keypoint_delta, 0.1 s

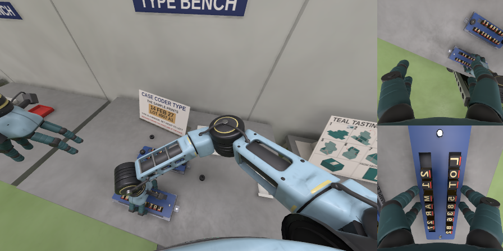R -171 583 128, 0 100 0, -26 0 -97, 74, tips 19 -45 131, 19 45 131, -19 45 131, -19 -45 131. L -388 304 189, 0 100 0, 99 0 17, 112, tips 19 66 131, 19 -66 131, -19 -66 131, -19 66 131. Base. Camera 620, 0 74 67, 100 0 0

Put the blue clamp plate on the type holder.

R500505500496499485504499514t500514499i500478498m500478498r500522498 L500500500
